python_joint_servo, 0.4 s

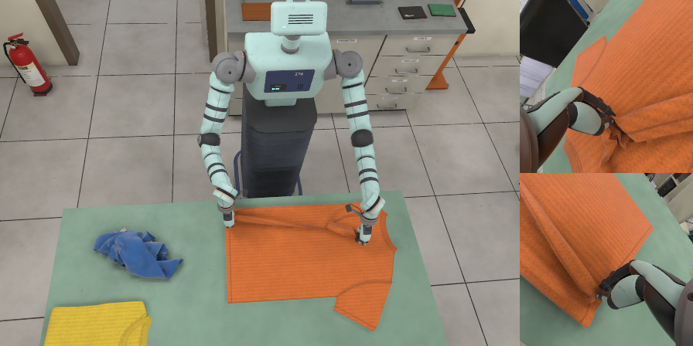R joints 33 21 -6 82 59 -114 51, 516 -263 847, -38 0 -93, 93 -1 -38, 0, tips 15 36 103, 19 47 106, 6 43 104. L joints 50 19 -8 51 44 -82 32, 635 251 850, -19 0 -98, -98 1 19, 0, tips 12 -41 101, 19 -47 105, 2 -45 104. Torso joints 300. Base. Camera 1106 -287 2289, -48 10 -87, 10 99 6
right.servo_j([0.574, 0.374, -0.112, 1.436, 1.035, -1.990, 0.884])
right.gripper.move(0.000)
right.move_thumb(0.015, 0.036, 0.103)
right.move_index(0.019, 0.047, 0.106)
right.move_middle(0.006, 0.043, 0.104)
left.servo_j([0.877, 0.332, -0.143, 0.896, 0.770, -1.428, 0.555])
left.gripper.move(0.000)
left.move_thumb(0.012, -0.041, 0.101)
left.move_index(0.019, -0.047, 0.105)
left.move_middle(0.002, -0.045, 0.104)
torso.move(0.300)
base.move(0.000, 0.000, 0.000)

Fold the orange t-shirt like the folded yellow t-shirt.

right.servo_j([0.519, 0.387, -0.128, 1.515, 0.954, -1.864, 0.847])
right.gripper.move(0.018)
right.move_thumb(0.013, 0.021, 0.104)
right.move_index(0.017, 0.056, 0.105)
right.move_middle(0.003, 0.056, 0.105)
left.servo_j([0.848, 0.335, -0.154, 0.933, 0.738, -1.364, 0.548])
left.gripper.move(0.019)
left.move_thumb(0.013, -0.020, 0.105)
left.move_index(0.018, -0.057, 0.105)
left.move_middle(0.004, -0.056, 0.105)
